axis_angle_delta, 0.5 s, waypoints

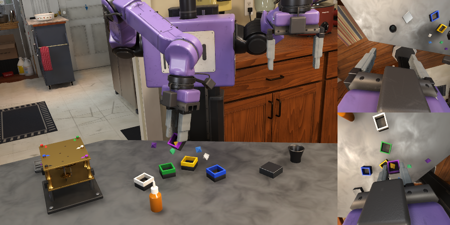R 561 27 85, 16 -12 -98, -62 -79 0, 33. L 491 313 246, 0 0 -100, 0 -100 0, 94. Camera 1359 187 459, -91 -20 -36, -19 98 -8

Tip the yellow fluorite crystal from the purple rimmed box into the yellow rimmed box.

right position: 1.6 4.0 -0.1; rotation: 0.48 0.35 -0.80 36.6; gripper: 2.4
left position: 0.0 0.0 0.0
